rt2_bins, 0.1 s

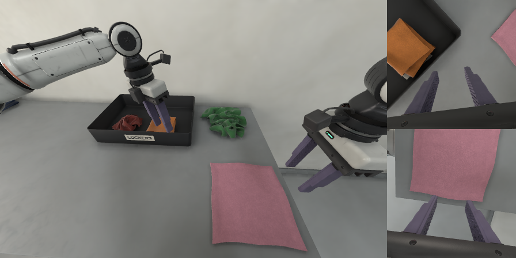R 348 -254 148, 0 0 -100, 100 4 0, 59. L 488 151 167, 4 -16 -99, -56 -82 11, 55. Base. Head 6 43. Camera 152 8 472, 73 7 -68, 10 -100 0

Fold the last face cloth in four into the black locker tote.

0 128 128 128 128 128 128 137 120 118 127 131 127 117 140 128 128 128 128 128
